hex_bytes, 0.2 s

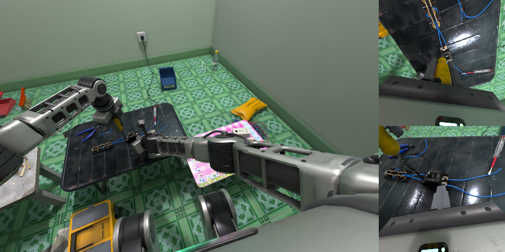R -249 588 405, -58 60 54, 68 0 73, 0. L -307 479 396, -1 100 6, 19 -5 98, 27. Base. Head -15 50. Camera 889, 0 77 64, 100 0 0

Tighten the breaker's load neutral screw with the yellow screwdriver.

800800800800800800FFF81D8457B381680F619FFC800800800800800
